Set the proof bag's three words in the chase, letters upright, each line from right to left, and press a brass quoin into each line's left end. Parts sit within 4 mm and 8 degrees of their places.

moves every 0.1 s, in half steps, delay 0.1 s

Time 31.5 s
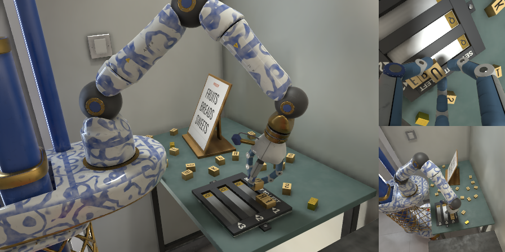C521 R541611431472593525557495582029t500475647i516509644m479513647e505496439

R500518502
R502534502500502500500
R502532502
R500522500
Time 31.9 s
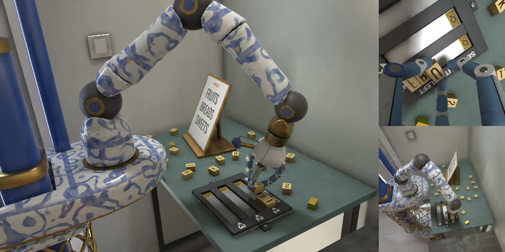C521 R542615431472593525557496582029t500475647i516509644m479513647e508499438

R502512502500502498500
R504508502500502496500
R500506498504500490500
R496506496509500484500
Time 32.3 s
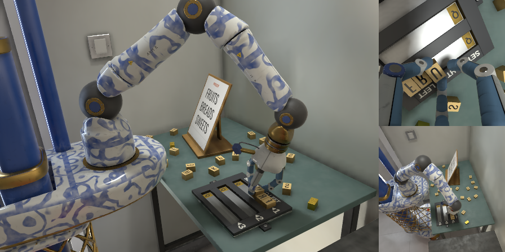C521 R542618431474593525558494581029t500475647i516509644m479512647e508499437

R494506494509500484500
R496506496507500486500m503495498
hold
hold
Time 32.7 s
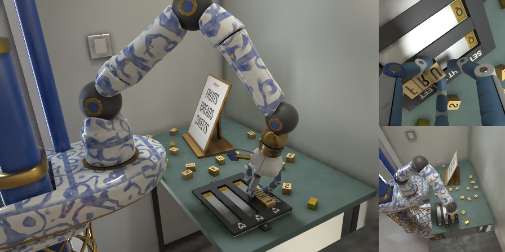C521 R541619430483594530557484581029t500475647i516509644m479512646e506497433

R500500500m504495498
Rt500506498m505494498
Rt500504498m504496498
Rt500501500m501498500
Rt500499500m499500500
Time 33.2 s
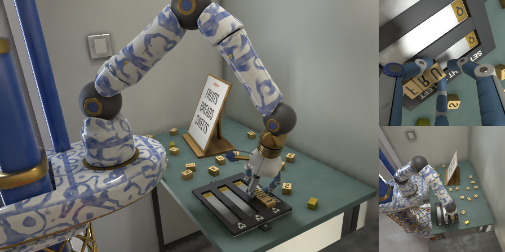C521 R541619430484594530557484581029t500475646i516509644m479513647e505497433

Rt500498500i501501500m498500500
Rt500498500i502501500m498501500
Rt500497500i503502500m497501500
hold
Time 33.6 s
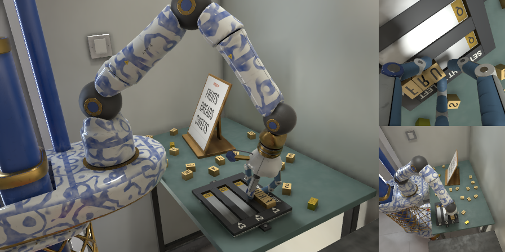C521 R541619430484594530557484581032t500473646i517510644m477513647e505497433

Rt500497500m497501500
hold
R500496500
R500490500m498501500
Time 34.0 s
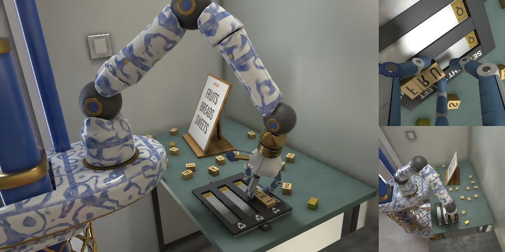C521 R541619430484594530557484581037t500471646i519511644m475514646e505497433

R496482506t500500501i503501501m499500500
R489476514498504500500t500501500i504502501m501500500
R473472533496510502500i505503502
R458474554492518504500
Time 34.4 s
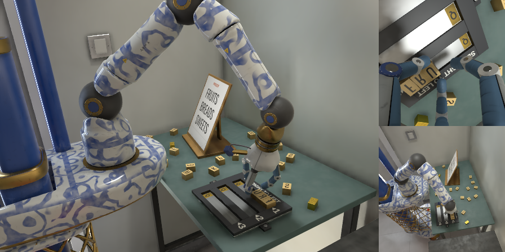C521 R539614434485594530560485579039t500471647i522513645m475514646e501492436

R439482579488526503500
R426488595488530503500
R417494605488532505500e441458568
R415498606486534505500e441466569
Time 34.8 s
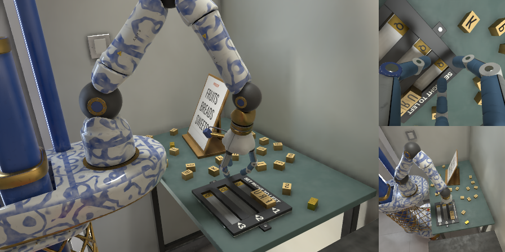C521 R524612452488596524575493565040t500471646i524514646m475514646e490482448

R415498608486534503500e439470563
R415498606488534501500e439474559
R415500604488534501500
R415500606488536501500
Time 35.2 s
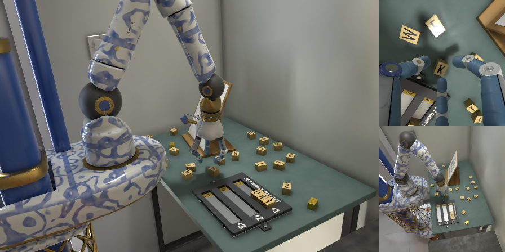C521 R506612475492598516590500545040t500471646i524514646m475514646e476476461

R413498606488536501500
R409498604488536501500
R407498604490536500500
R405500602490536498500
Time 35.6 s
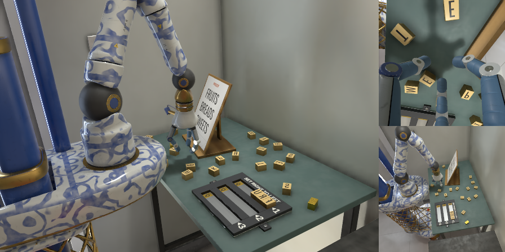C521 R487612496496600508598502519040t500471646i524514646m475514646e461475475

R406502598490534498500
R408504592492532498500
R423506577494528498500
R439508557494522498500
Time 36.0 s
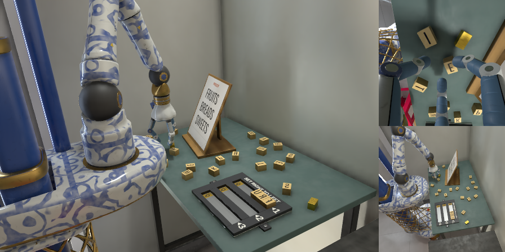C521 R469613515500600501600500496040t500471646i524514646m475514646e442478487

R464508536498514500500
R481506519500508500500
hold
hold
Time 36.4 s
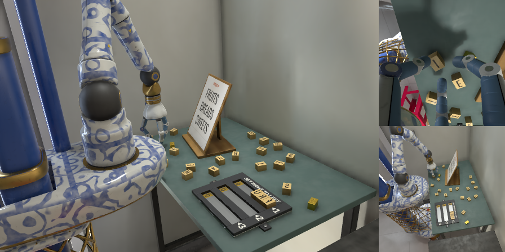C521 R463614520501600500599499488040t500471646i524514646m475514646e436481490

hold
R502508500500498500500t500498500i502501500m498501500
R500518500500496500500
R500528500500496500500t500499500e507516522
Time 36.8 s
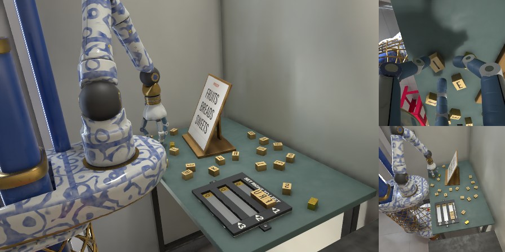C521 R464615520501600500599499489042t500470646i525514646m475515646e437481491

R500530498500496502500e509518524
R502526500e513516521
R500518500
hold
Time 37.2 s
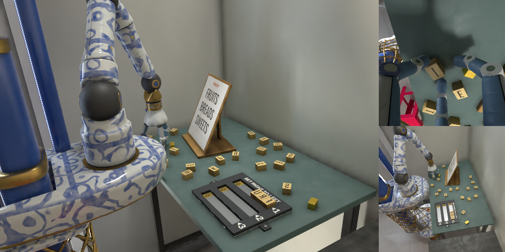C521 R464621520500600500600500492044t500470646i526515646m474515646e439485496

R500502500
R500500500
hold
Rt500502500i498499500m502499500
Rt500505500i496498500m507496500
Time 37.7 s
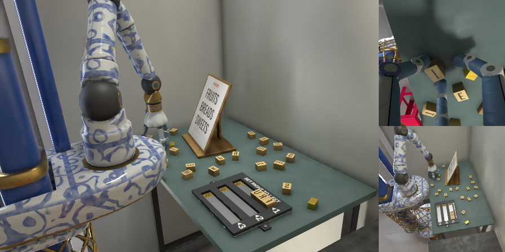C521 R463622520500600500600500492044t500470646i526515646m474515646e440485496

Rm508495500
Rt500505500i496498500m504497500
Rt500499500i496498500m499500500
Rm499500500
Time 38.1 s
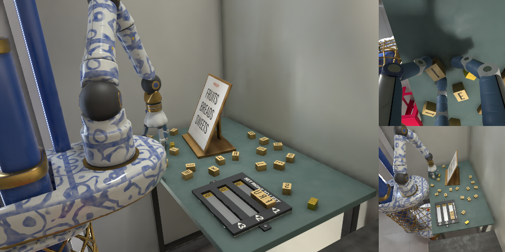C521 R463622520500600500600500492034t500474647i521512646m478513647e440485496

Rt500502499i499499500m503498499
Rt500507498i496497498m508495497
R500498500
R500492500
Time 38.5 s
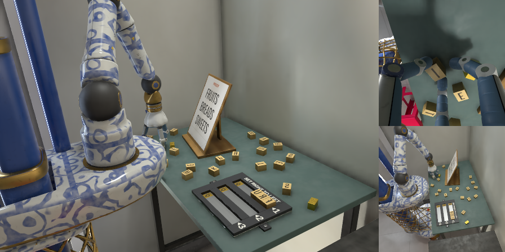C521 R463622520500600500600500492031t500475646i518510645m480513646e440485496

R500482500m504494498
R500470498
R504462496
R513456485500494500500
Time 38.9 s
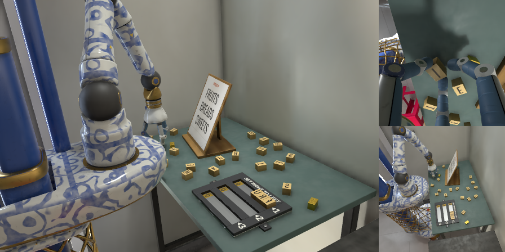C521 R464617520500600500600500492029t500475646i516509644m481514646e438483493

R525456469500488500500
R546462448498480502500
R567472427498474504500
R582480411498468504500
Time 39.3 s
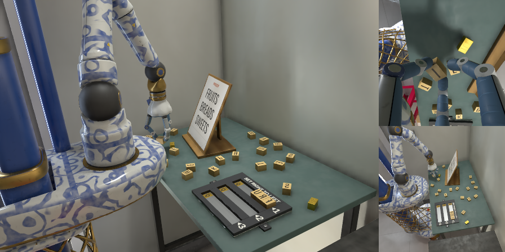C521 R473608509498600500600502505029t500475646i516509644m481514646e443475481

R588486402498464504500
R591490398498462504500m503493498
R593492398498462504500
R593494398498462504500
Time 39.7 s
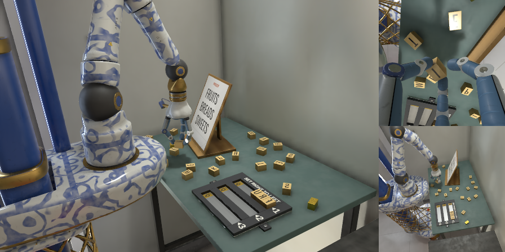C521 R492605488495600499595505532029t500475646i516509644m480513646e457473472

R593498398498462504500e561510485
R593502396498462504500e565516489
R593506396498462504500
R593510398500462504500
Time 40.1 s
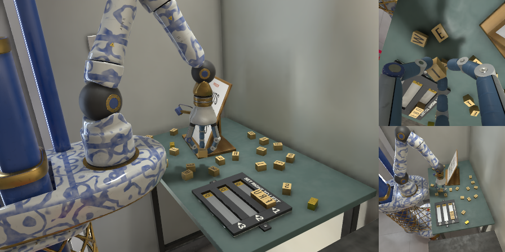C521 R511605467492600497582508557029t500475646i516509644m480513647e470476468

R593512398500462506500
R590514400500462506500
R586518404500464504500
R572520419500470502500
